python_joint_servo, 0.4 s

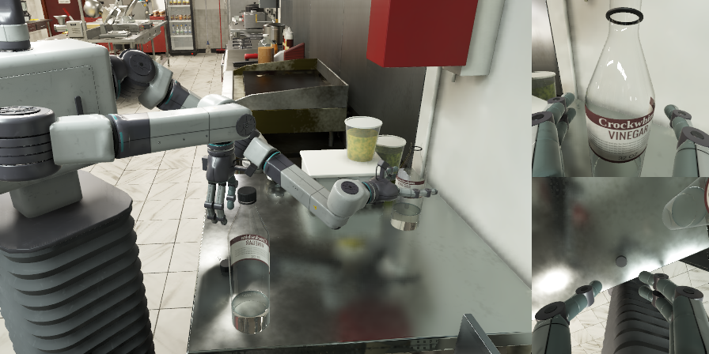R joints 92 -16 -96 64 -87 84 -34, 381 239 165, 0 1 -100, 39 -92 -1, 50, tips 0 -34 145, 12 33 147, -12 33 147. L joints 35 46 -45 58 -34 -72 -160, 631 718 141, 35 94 -5, 94 -35 0, 124, tips 0 71 146, 12 -70 146, -12 -70 146. Torso joints 349. Camera 1015 -336 648, -60 68 -42, 75 66 -1
right.servo_j([1.609, -0.271, -1.671, 1.117, -1.525, 1.471, -0.588])
right.gripper.move(0.050)
right.move_thumb(0.000, -0.034, 0.145)
right.move_index(0.012, 0.033, 0.147)
right.move_middle(-0.012, 0.033, 0.147)
left.servo_j([0.613, 0.802, -0.783, 1.013, -0.593, -1.257, -2.790])
left.gripper.move(0.124)
left.move_thumb(0.000, 0.071, 0.146)
left.move_index(0.012, -0.070, 0.146)
left.move_middle(-0.012, -0.070, 0.146)
torso.move(0.349)

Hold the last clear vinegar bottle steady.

right.servo_j([1.664, -0.267, -1.631, 1.121, -1.491, 1.520, -0.288])
right.move_index(0.012, 0.034, 0.146)
right.move_middle(-0.012, 0.034, 0.147)
left.servo_j([0.463, 0.868, -0.747, 1.400, -0.576, -1.457, -2.883])
left.move_middle(-0.012, -0.070, 0.147)
